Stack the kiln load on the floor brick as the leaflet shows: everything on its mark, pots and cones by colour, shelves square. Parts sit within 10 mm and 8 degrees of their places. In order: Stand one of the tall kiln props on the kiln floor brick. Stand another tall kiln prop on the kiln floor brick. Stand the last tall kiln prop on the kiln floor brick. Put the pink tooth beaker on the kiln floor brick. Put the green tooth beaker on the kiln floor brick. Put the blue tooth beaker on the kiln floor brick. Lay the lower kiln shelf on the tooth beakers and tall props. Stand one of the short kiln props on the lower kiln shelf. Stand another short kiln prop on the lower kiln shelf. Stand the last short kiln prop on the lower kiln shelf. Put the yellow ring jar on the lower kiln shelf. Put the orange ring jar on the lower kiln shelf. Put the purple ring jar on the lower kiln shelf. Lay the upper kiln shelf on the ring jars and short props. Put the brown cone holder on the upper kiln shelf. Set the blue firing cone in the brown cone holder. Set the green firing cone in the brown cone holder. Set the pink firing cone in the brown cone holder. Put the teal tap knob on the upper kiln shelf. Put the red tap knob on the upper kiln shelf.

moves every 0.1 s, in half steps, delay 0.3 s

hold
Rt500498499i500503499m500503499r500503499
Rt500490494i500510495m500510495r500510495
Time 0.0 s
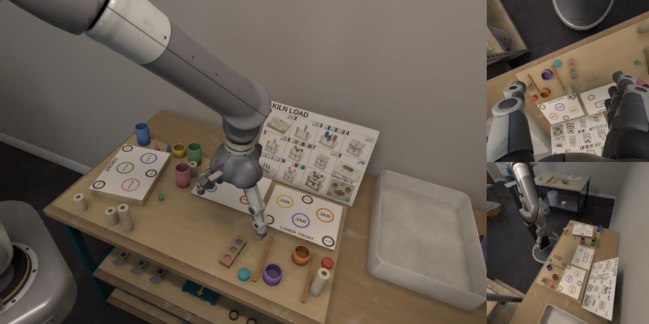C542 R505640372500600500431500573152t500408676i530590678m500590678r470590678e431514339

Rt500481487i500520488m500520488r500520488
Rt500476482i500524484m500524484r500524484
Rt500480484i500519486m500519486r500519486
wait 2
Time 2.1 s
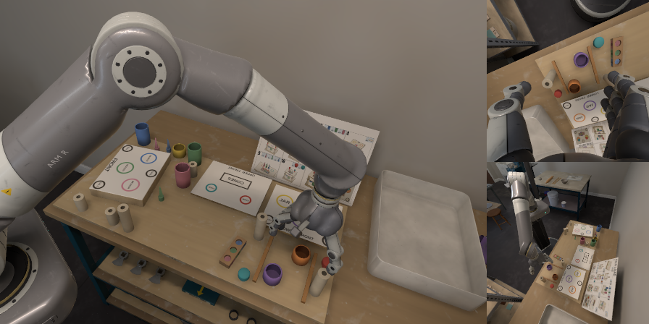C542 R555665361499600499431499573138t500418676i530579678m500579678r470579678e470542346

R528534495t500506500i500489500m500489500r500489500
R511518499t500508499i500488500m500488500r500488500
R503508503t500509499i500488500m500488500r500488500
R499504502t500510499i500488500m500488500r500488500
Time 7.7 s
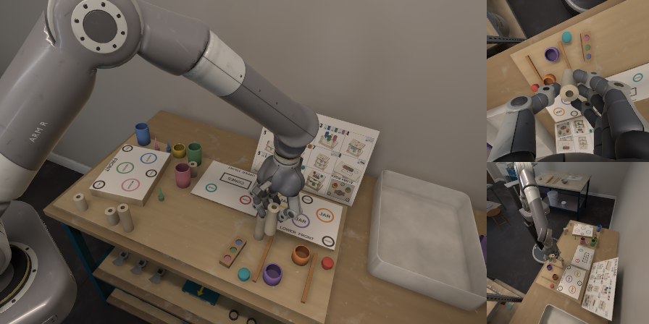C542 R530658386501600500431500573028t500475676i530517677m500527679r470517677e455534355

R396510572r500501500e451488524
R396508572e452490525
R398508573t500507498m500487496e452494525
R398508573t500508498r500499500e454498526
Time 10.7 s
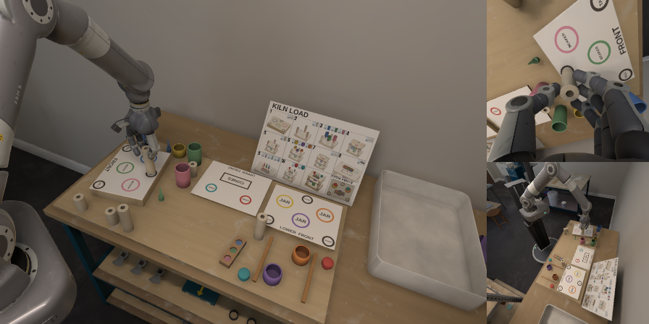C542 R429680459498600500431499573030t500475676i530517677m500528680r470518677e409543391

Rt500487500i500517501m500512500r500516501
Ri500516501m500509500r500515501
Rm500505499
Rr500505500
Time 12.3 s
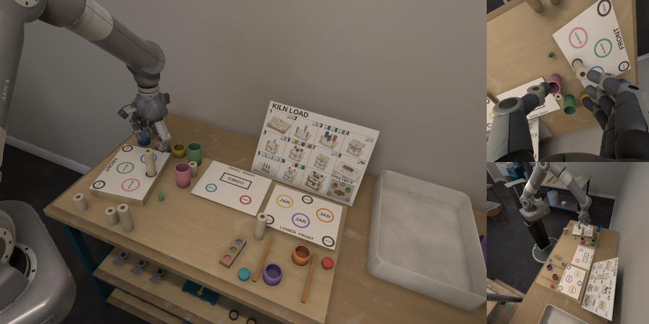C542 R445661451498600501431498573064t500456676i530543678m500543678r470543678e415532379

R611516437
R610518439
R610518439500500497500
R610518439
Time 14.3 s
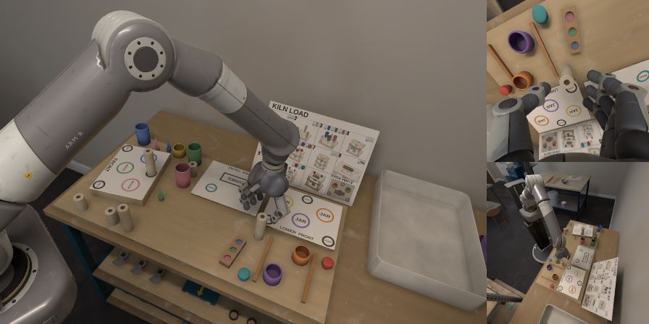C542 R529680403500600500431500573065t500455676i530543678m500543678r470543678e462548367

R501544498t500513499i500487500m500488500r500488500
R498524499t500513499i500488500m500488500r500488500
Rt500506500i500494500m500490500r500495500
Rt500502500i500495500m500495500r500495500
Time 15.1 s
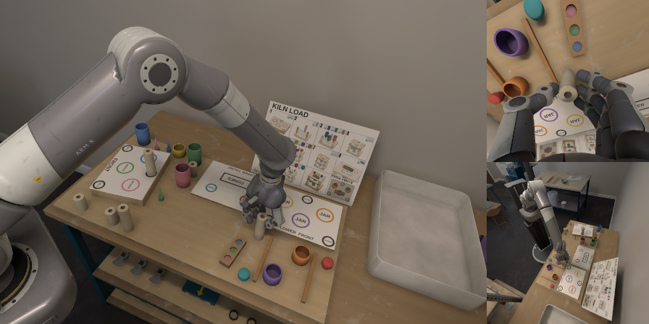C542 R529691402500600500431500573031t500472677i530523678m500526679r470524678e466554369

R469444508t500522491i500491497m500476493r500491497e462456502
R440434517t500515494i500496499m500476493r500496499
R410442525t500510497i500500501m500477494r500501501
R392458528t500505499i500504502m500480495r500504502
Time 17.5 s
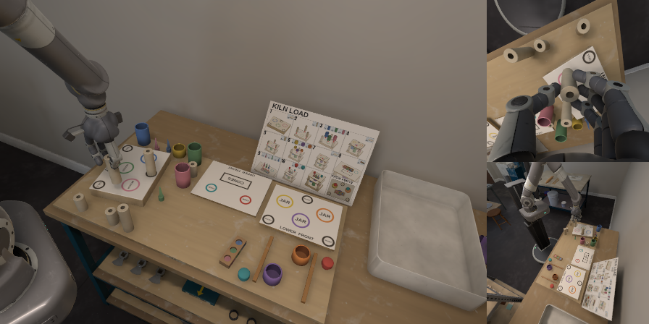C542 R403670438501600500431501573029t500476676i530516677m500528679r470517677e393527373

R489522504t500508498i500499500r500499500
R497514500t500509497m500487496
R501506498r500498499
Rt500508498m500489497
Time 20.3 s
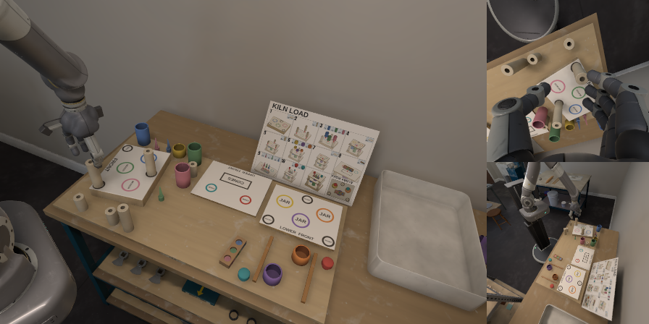C542 R397663430498600502432497573064t500455676i530542678m500543678r470542678e394519362

R569542425e523500504
R558546439
R538544462
R520536480498500499500
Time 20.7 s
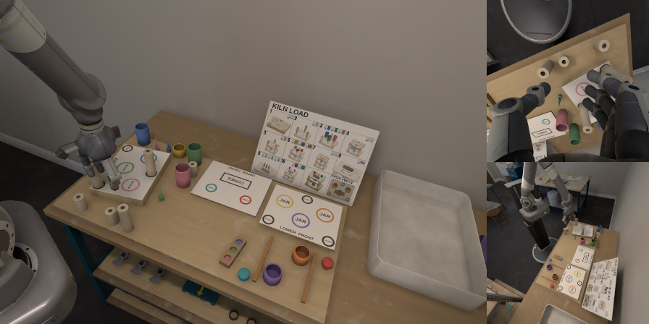C542 R413668414499600501432499573064t500455676i530542678m500543678r470542678e400517359

R507526492
R501516498
R500508500
hold
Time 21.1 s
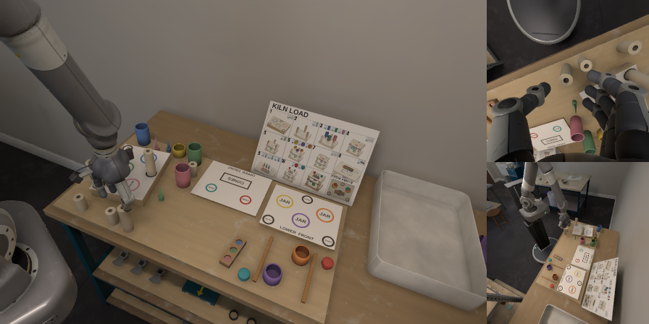C542 R422678404500600500432500573064t500455676i530542678m500543678r470542678e406520365

hold
R500524500t500502500i500498500m500498500r500498500
R500548500t500511500i500489500m500489500r500489500
R502554501t500512500i500488500m500488500r500488500
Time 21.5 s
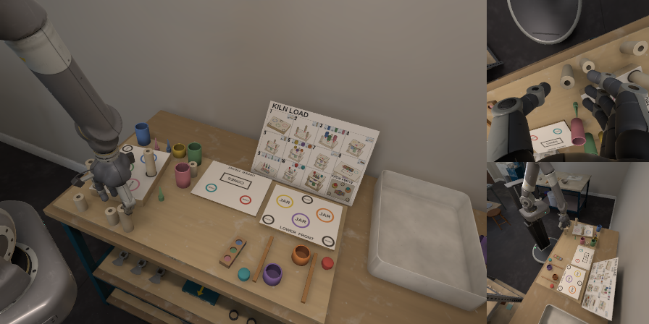C542 R422680404500600500432500573064t500455676i530542678m500543678r470542678e406521366

R500544500t500512500i500488500m500488500r500488500
R498524499t500512500i500488500m500488500r500489500
Rt500512500i500489500m500489500r500489500
Rt500507498i500497499m500496499r500497499
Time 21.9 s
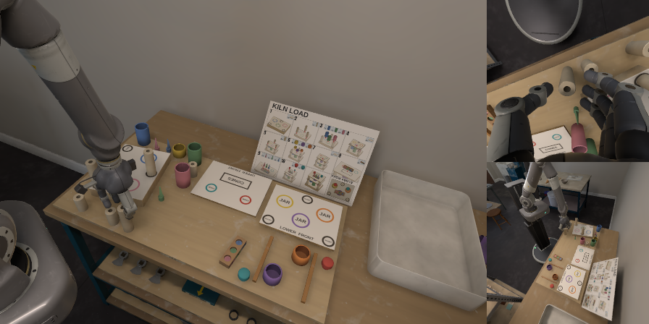C542 R422690404500600500432500573046t500464676i530533678m500534678r470533678e409528375

Rt500514495i500495498m500494498r500495498
R501498498t500523490i500491496m500488495r500492496
R501484498t500523490i500490497m500484495r500490497
R500466500t500522491i500490497m500478493r500490497
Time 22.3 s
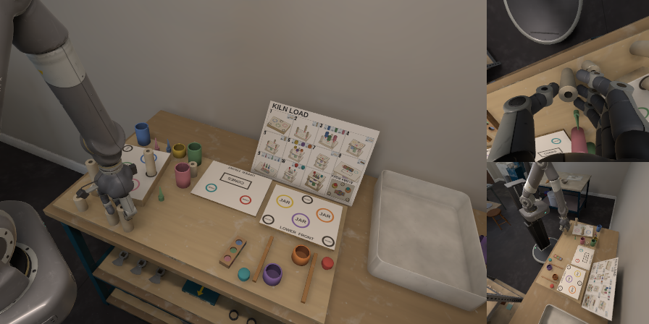C542 R422691404500600500432500573030t500473676i530523678m500526679r470523678e410528376

R500438500t500518493m500473492r500493499
R499418504i500495499m500471491r500495499
R490416531t500516494r500497500
R481428562t500515494r500499500
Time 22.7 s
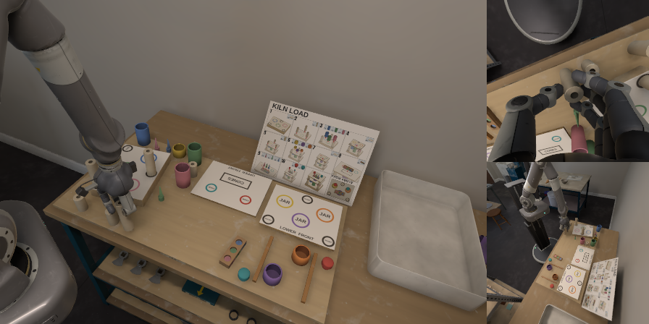C542 R422688404500600500432500573027t500482672i530514674m500532679r470514674e409526372

R475460594t500513495i500501501m500476493r500501501e467510517
R469492613t500510496i500502501m500478494r500502501
R468506620t500508498i500503502m500479495r500504502
R469506619t500507499i500504502m500480495
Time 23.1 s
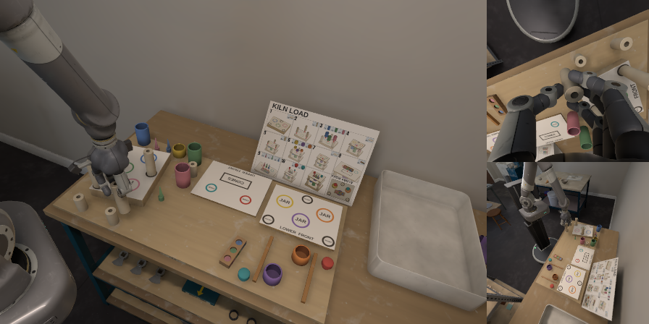C542 R420671411500600501432499573027t500482673i530509673m500532679r470509673e403518360

R468504617t500506498m500481495r500504501
R465504618t500505498i500504501m500483495r500503501
R465506618t500504499i500504501m500486496r500504501
R468506617t500503499i500504501r500504501e478564560
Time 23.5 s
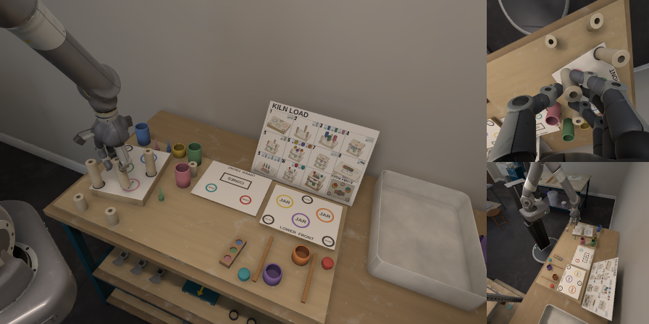C542 R412671440500600499432501573028t500479675i530512675m500530680r470513675e397529377

R469506616m500484496
R469508616t500505498
R469512610t500508497i500499500m500485495r500499500
R474514599t500511496m500485495
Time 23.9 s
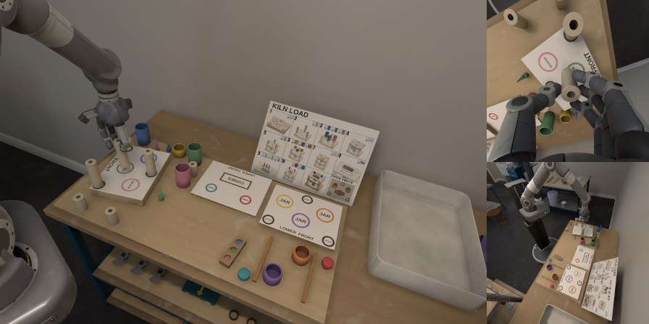C542 R406672462500600499432501573029t500477676i530516676m500529679r470516676e394540388

R480514572t500513496i500497499r500497500
R489514546
R498514524m500484495
R501510508t500510497m500486496
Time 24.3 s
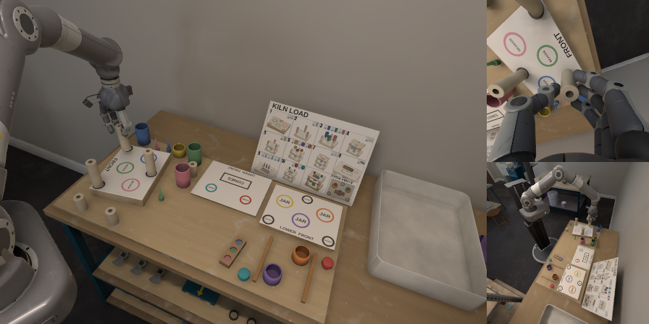C542 R399675486500600499432501573028t500475676i530516676m500527679r470517676e392558400

R502504501t500508497i500501500r500501500
Rt500507498i500502501m500487496
Rt500506498r500502500
hold
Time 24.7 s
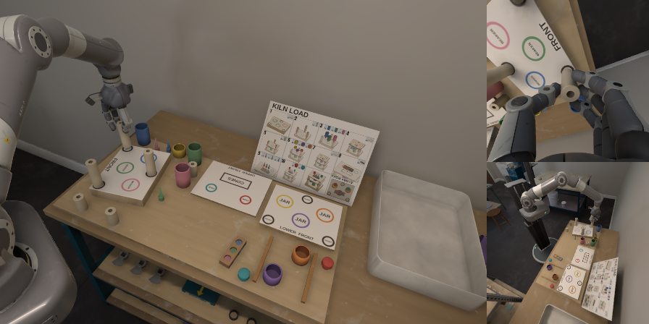C542 R397678493500600499432500573028t500477676i530514676m500528679r470515676e392566404

R501502498t500505498m500489497
R505510494503500505500t500502500m500497499r500499500
R508518491505500510500t500499500m500501500r500499500
R508514494505500507500t500498500i500502500m500502500r500502500
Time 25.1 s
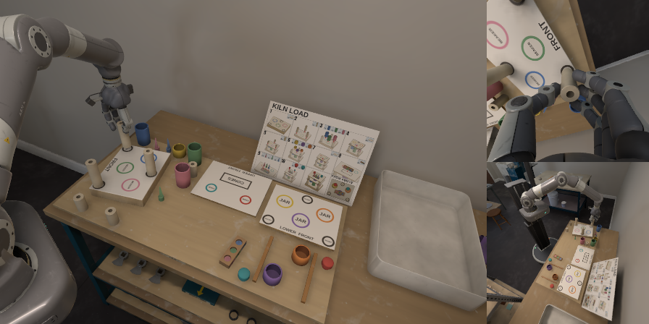C542 R398678493500600500432500573028t500476676i530516677m500528679r470516676e392566404

R503510497t500497500i500504500m500503500r500504500
Rt500496500i500505500m500504500r500505500
Rt500489500i500515501m500511499r500515501
Rt500487499i500518501m500511499r500518501
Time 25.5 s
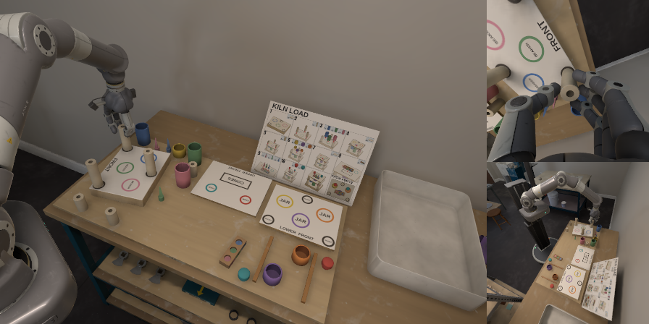C542 R399681492496600503432495573032t500474676i530517677m500530679r470517676e395564404

Ri500515501m500505499r500515501
Rr500509501
Rt500497500i500504500
R500496500t500496500i500505500m500502499r500505500
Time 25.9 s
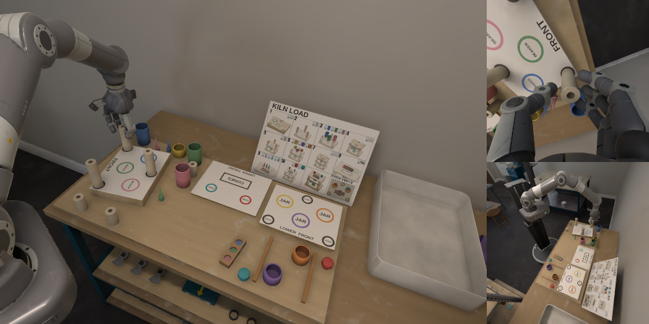C542 R399682492496600503432495573053t500464676i530532678m500540679r470532677e395565404

R500476500t500488500i500513500m500511500r500512500
R503450500t500485500i500515500m500514500r500515500
R514422493499498502500
R531408482499496502500
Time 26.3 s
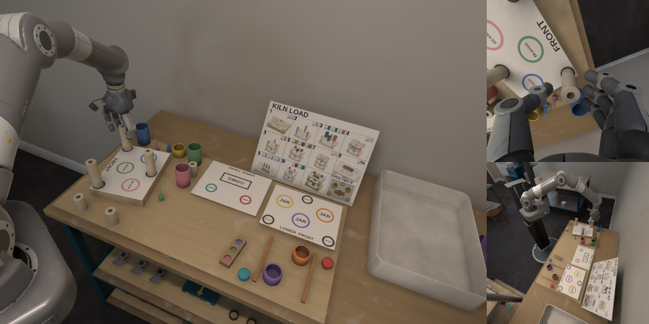C542 R399681492496600503432495573058t500459676i530539678m500540678r470540678e395564403

R565430464496494502500e526448472
R595466447492492503500
R612498440490492505500
R616512439490492502500
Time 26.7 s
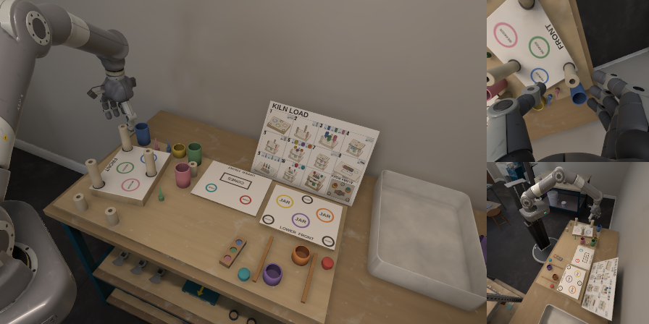C542 R402666491495600503430494572083t500446676i530552678m500553678r470553678e397555399

R611518437490490502500
R609518438490490502500
R613518439490492502500e553502493
R612522440492492503500e552508495
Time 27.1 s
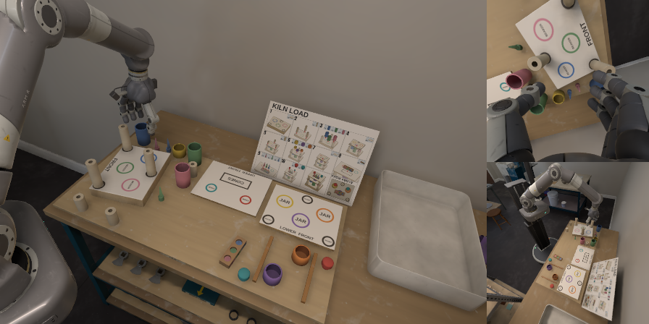C542 R425663478493600497426497567085t500445676i530553678m500553678r470553678e408549395

R592542447493492502500
R572562459494494500500
R539570478
R514566493
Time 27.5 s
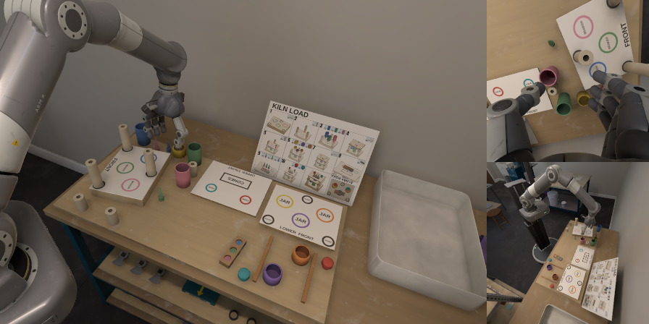C542 R449668464491599490422499562085t500445676i530553678m500553678r470553678e421549393

R498546499
R497526500
R500510500
R502502501500500500500
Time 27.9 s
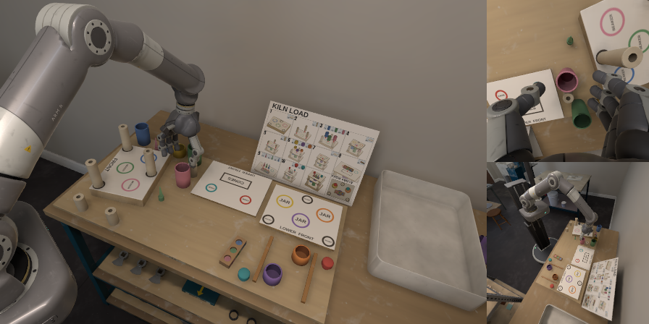C542 R459682458490599487420500560085t500445676i530553678m500553678r470553678e428556396

R500498500
hold
hold
hold
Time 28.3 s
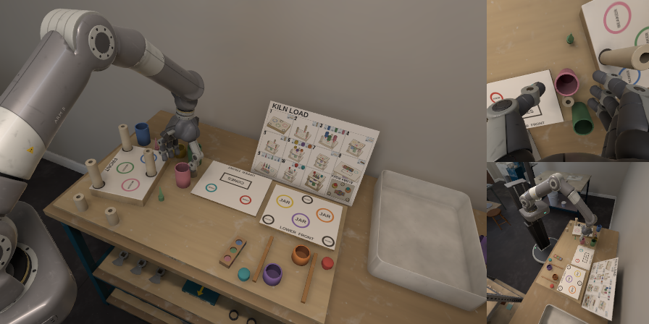C542 R459686458491599487420500560085t500445676i530553678m500553678r470553678e428558397

R501516498t500509500i500491500m500492500r500491500
R501534498t500512500i500488500m500488500r500488500
R500548500t500512500i500488500m500488500r500488500
R502552501t500512500i500488500m500488500r500488500
R500544500t500512500i500488500m500488500r500488500
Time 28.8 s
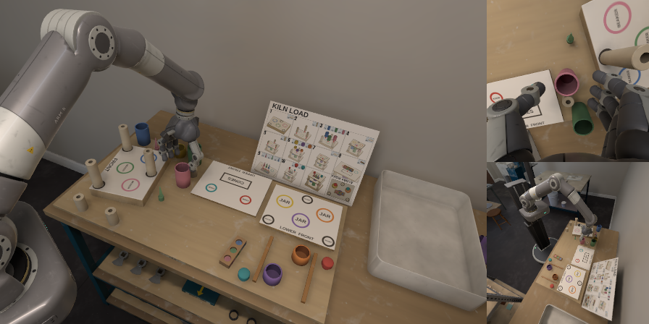C542 R459687458491599487420500560083t500446676i530552678m500552678r470552678e428559397

R500530500t500503500i500499500m500498500r500498500
R500514500t500511498i500495499m500495499r500495499
Rt500521494i500492498m500490498r500491498
Rt500528491i500486497m500485497r500487497
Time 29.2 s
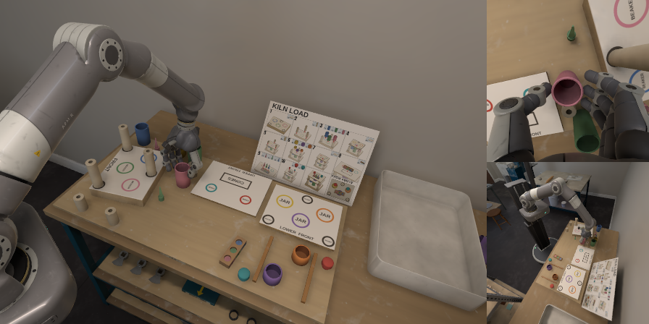C542 R459697458491599487420500560053t500460676i530536678m500537678r470536678e430565400

Rt500523492m500483496
R498498499t500521494i500490498m500474494r500490498
R500484500t500517495i500494499m500475494r500492498
R500462500t500515496i500496500m500479496r500494499
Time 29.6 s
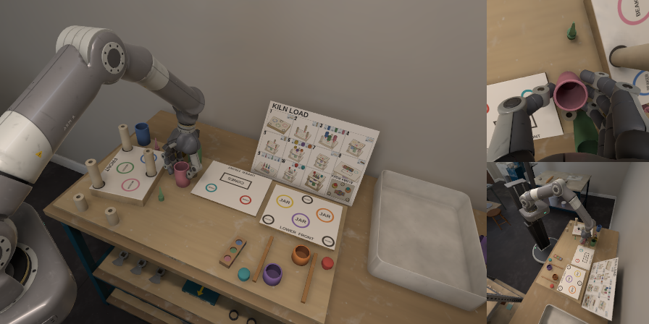C542 R459699458491599487420500560047t500469674i530528676m500540679r470527676e431567400

R497430497t500512497i500499501m500483497r500497500e482456484
R491406495500502500500t500510498i500501500m500484497r500499500
R481386494500506500500t500507499i500502500m500486497r500499500
R468382488499512502500t500505499i500503500m500487498r500501500
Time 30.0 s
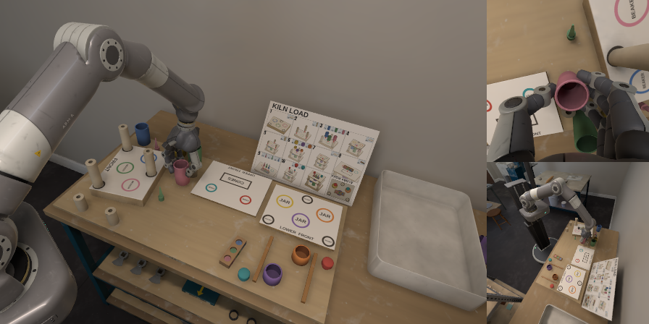C542 R459695458491599487420500560047t500469674i530524676m500540679r470525676e430564399

R449386483497518500500t500504499i500504501m500488498r500502500
R430398477497524500500t500503499m500489498r500503500
R408416472499530502500t500502499
R395436466499536502500t500505499i500499500m500486497r500501500e435436447
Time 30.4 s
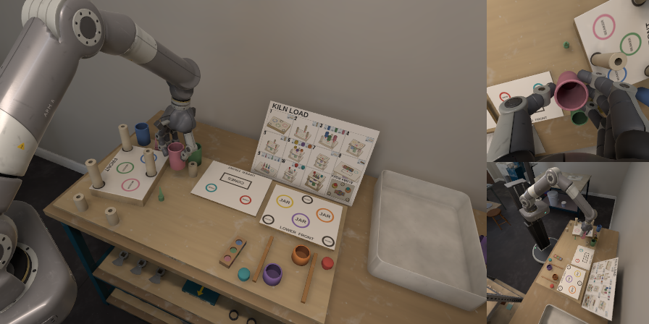C542 R455672457490599489423499564048t500468675i530526677m500539679r470526677e424548392

R386458461497538500500t500509498i500498499m500485497r500498500
R385484462497538500500t500513497i500496499m500485497r500496500
R410536470499530502500
R442586479499520502500m500484497
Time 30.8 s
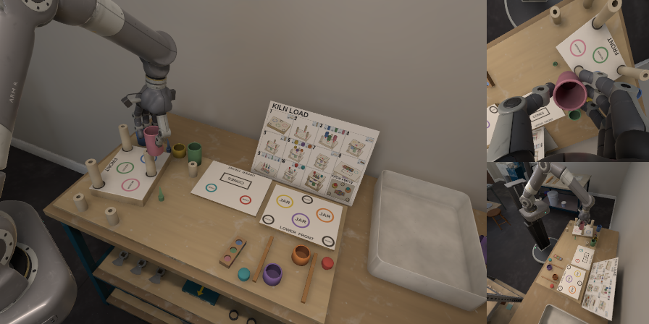C542 R436654451487599491439499579049t500466675i530528677m500538679r470528677e412532380

R472616489499512502500t500509498i500499500m500487497
R490618497t500507499i500501501m500488498r500501500
R498596499t500505499i500502501m500489498r500502500e502548549
R501572498t500504499i500503500m500490498r500503500e502538538
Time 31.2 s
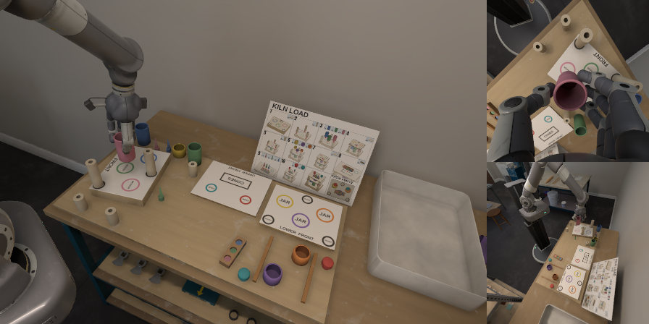C542 R416660444486599493459500591048t500467675i530525676m500538679r470525677e403529377

R500546500t500503499i500503500e505524522
R502524501t500502499m500491498r500502500
Rt500504499i500501500m500488497
R501500498t500509498i500498500m500487497r500498500
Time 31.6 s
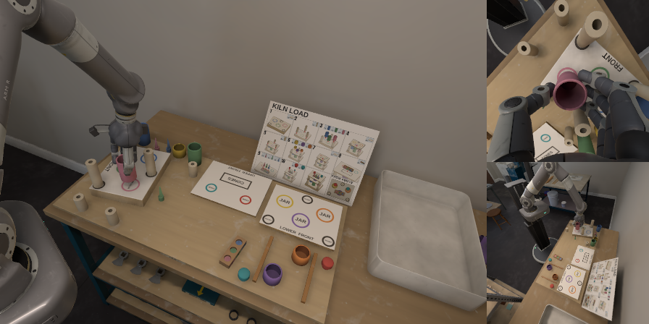C542 R414682444485599493461501592049t500466676i530527677m500538679r470527677e404539387

Rt500515496i500495499m500485497r500495499
Rt500516496i500495499m500485497
R500500500t500511498i500497500m500488498
R500510497t500502499i500501500m500495499r500501500
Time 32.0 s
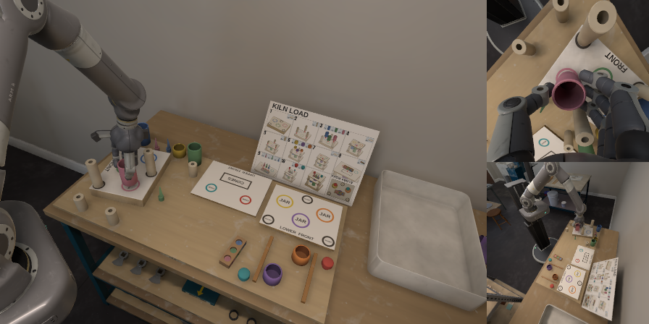C542 R415685444485599493460500592048t500465676i530528677m500537678r470528677e404541389

R500518494503500500500t500497500i500504500m500500499r500503500
R501516496t500496500i500505500m500501499r500505500
R503510497t500496500i500506500m500502499r500506500
Rt500495500i500506500m500504500r500506500
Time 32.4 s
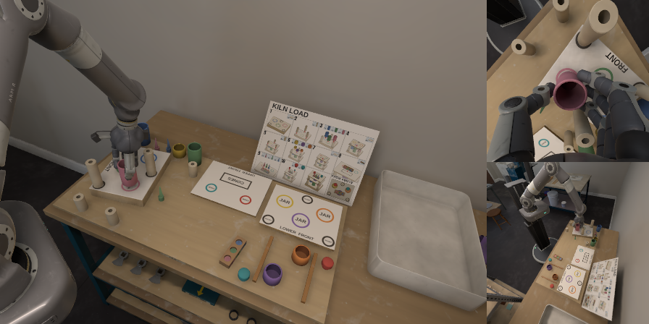C542 R414686444485599494460500592048t500466676i530525677m500538679r470525676e405541389

Rt500488500i500515501m500511500r500515501
Rt500487500i500517501m500512500r500517501
Ri500514501m500507500r500514501
Rm500501500
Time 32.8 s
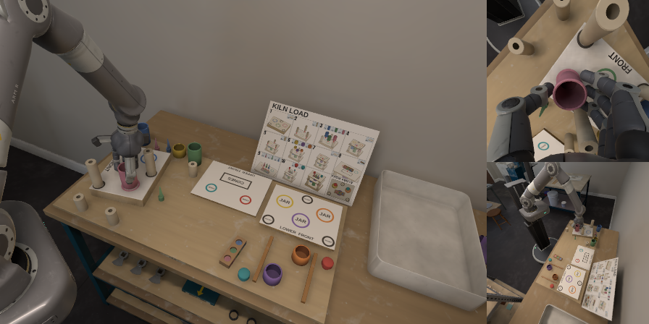C542 R415689443485599495460499592055t500462676i530531677m500540678r470531677e405542390

Rm500499500r500504500
R500498500t500497500i500503500m500501500r500504500
R500478500t500494500i500506500m500504500r500506500
R500450500t500495500i500505500
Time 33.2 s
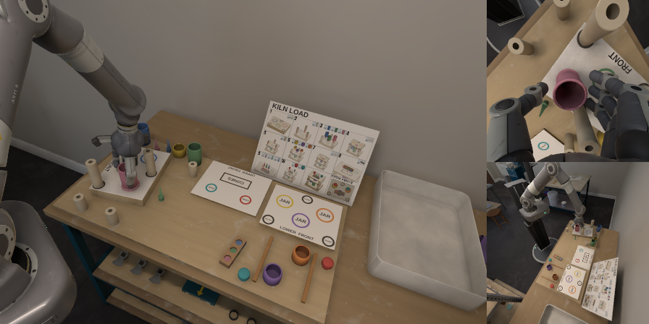C542 R415689443485599495460499592076t500450676i530548678m500550678r470548678e405542390

R503418500500502500500
R509396508498506499500
R534406531500520497500
R563434556500536494500
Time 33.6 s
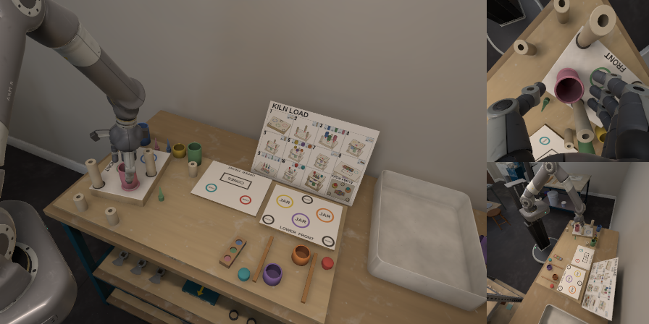C542 R415682443485599495461499592084t500445676i530553678m500553678r470553678e405539387

R582482573500548494500e505532534
R593520582501552493500
R594540583499554492500
R594542583499556492500
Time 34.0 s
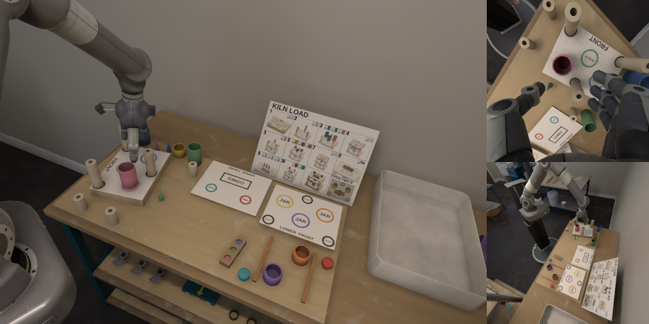C542 R424664452488599498480499598085t500445676i530553678m500553678r470554678e404532381

R594544583501556490500
R594546583501554490500
R584546577499550492500
R575544567498542493500
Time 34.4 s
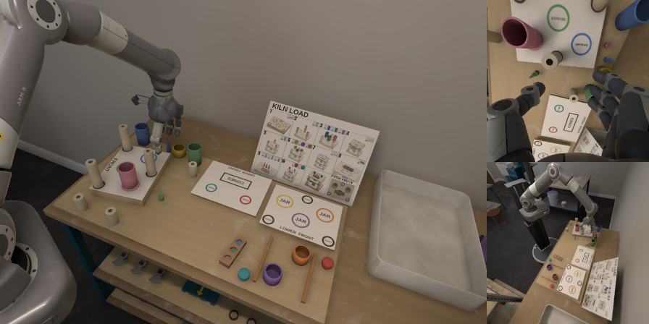C542 R445672470493600500521501598085t500445676i530553678m500553678r470554678e408548394

R556538548500532494500
R536534531503522497500
R520526517503510497500
R508518507
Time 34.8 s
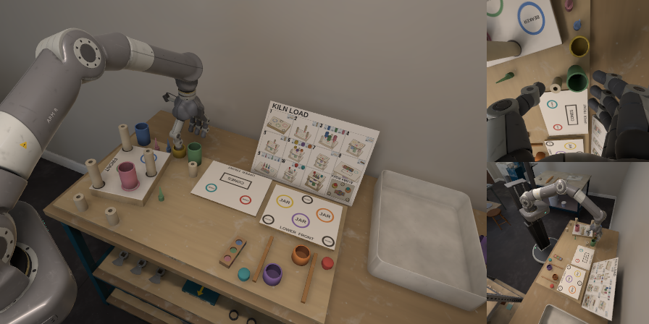C542 R463681485499600499554502584085t500445676i530553678m500553678r470554678e416572406

hold
R500502500
hold
hold
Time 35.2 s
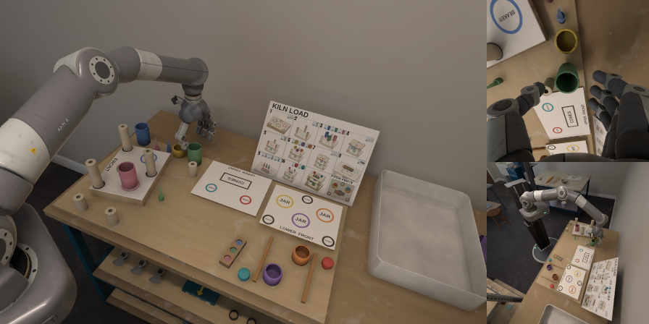C542 R467686488500600499560500580085t500445676i530553678m500553678r470554678e421582408

R500516500t500508500i500492500m500493500r500492500
R498532499t500513500i500488500m500488500r500488500e499522507
R500546497500502500500i500488500m500488500r500488500e501530508
R500550500t500512500i500488500m500488500r500488500e505530504
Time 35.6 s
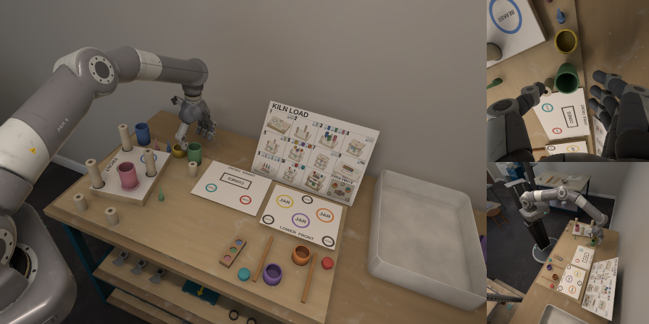C542 R467686489500600500559500580085t500445676i530553678m500553678r470554678e420582408

R501542498502500501500t500512500i500488500m500488500r500488500e505526504
R501530498t500503500i500499500m500498500r500499500
R499514502t500512498i500494499m500494499r500495499
Rt500521494i500491498m500490497r500491498
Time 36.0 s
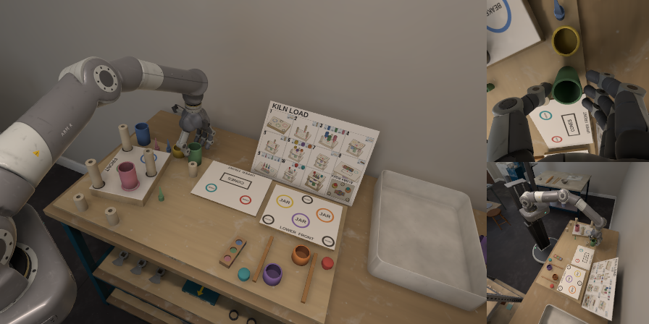C542 R466696488500600500560500580057t500458676i530539678m500539678r470539678e421588409

R500500500t500528491i500486497m500485497r500486497
Rt500523492m500483496
R500496500t500521493i500490498m500474494r500491498
R500480500t500517495i500492498m500476495r500494499
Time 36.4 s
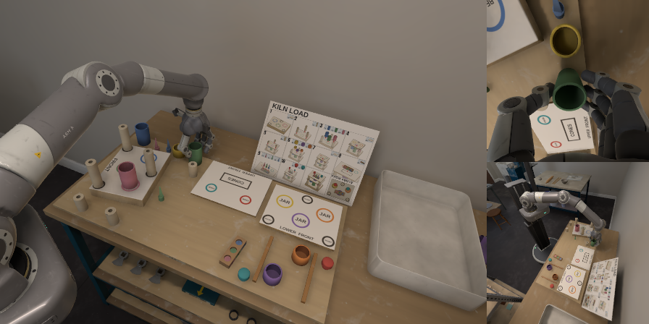C542 R466699488500600500560500580047t500469674i530528676m500539678r470528676e421591410

R498458499t500515496i500495499m500480496r500496500
R491426495t500512497i500498500m500482497r500499500
R478400492t500510498i500499500m500484497r500500501
R456388484t500508498i500501500m500485497r500501500
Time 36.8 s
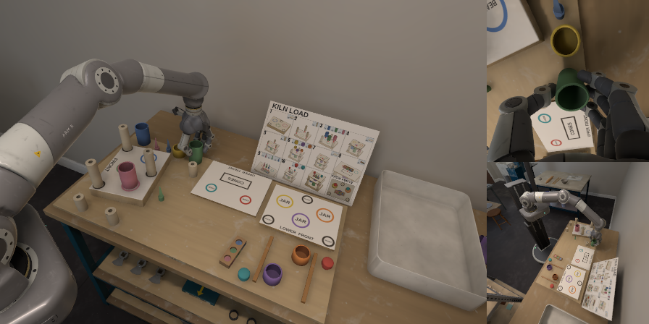C542 R466696488500600500560500580046t500470674i530525676m500539679r470525676e421589409

R434390475t500506499m500486498r500502501
R415402467t500504500i500502501m500488498r500503501
R401418462t500503500i500503501e420412461
R392434457t500503499i500503501m500489498r500502500
